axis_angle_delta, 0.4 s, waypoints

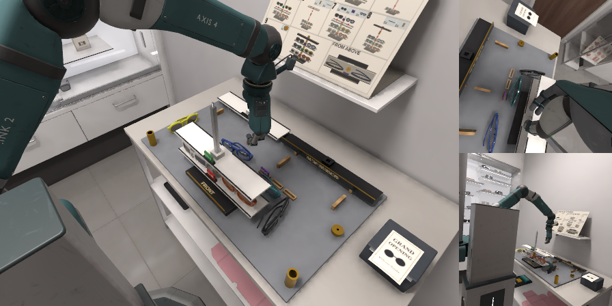R 42 -555 242, 53 -20 -82, -70 45 -56, 21, tips 15 29 124, 21 64 125, 4 66 125. Base. Camera -345 -160 712, 55 -44 -71, -66 -75 -3

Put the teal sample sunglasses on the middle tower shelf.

position: -3.6 -3.2 -6.0; rotation: 0.43 0.15 -0.89 30.4; gripper: 1.2; thumb: 0.0 0.5 -0.1; index: 0.0 -0.5 0.0; middle: 0.0 -0.5 0.0
base: 0.0 0.0 0.0
